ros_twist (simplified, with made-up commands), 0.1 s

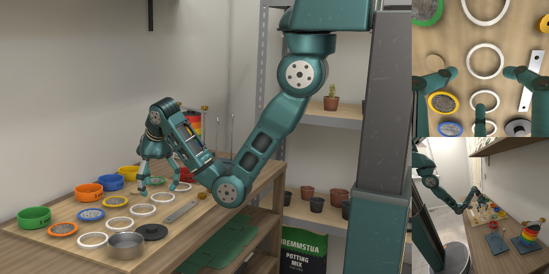R 489 8 59, 0 0 -100, -86 51 0, 82, tips 0 -49 152, 42 24 152, -43 25 152. Base. Camera -184 979 509, 45 -86 -25, -88 -47 2

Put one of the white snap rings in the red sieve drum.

twist: {linear: {x: -0.021, y: 0.183, z: -0.018}, angular: {x: 0.02, y: 0.01, z: 0.53}}
gripper: {position: 0.082}
thumb: {thumb_x: 0.000, thumb_y: 0.000, thumb_z: 0.000}
index: {index_x: 0.000, index_y: 0.000, index_z: 0.000}
middle: {middle_x: 0.000, middle_y: 0.000, middle_z: 0.000}
cmd_vel: {linear: {x: 0.000, y: 0.000}, angular: {z: 0.00}}
